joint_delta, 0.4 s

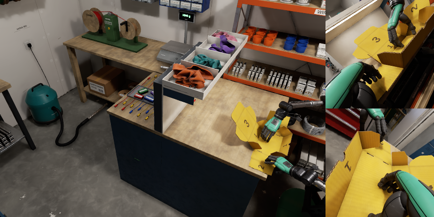R joints 46 29 -55 91 66 -64 -29, 475 -12 878, 1 -2 -100, 28 96 -1, 64, tips 15 7 124, 21 86 126, 4 86 125, -12 86 122, -27 88 109. L joints -25 46 -1 123 51 -24 -16, 408 215 872, 39 -20 -90, -77 46 -44, 60, tips 15 -11 125, 21 -86 126, 4 -85 125, -12 -87 121, -27 -86 110. Torso joints 318. Base. Camera 532 1271 1982, 39 -67 -63, -86 -51 1

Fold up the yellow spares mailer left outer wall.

R502495493491494494502499t500500500i500499500m500502501r500500500l500499500 L534429454458475599464503t500503500i500500500m500499500r500500500l499496499 B500500500
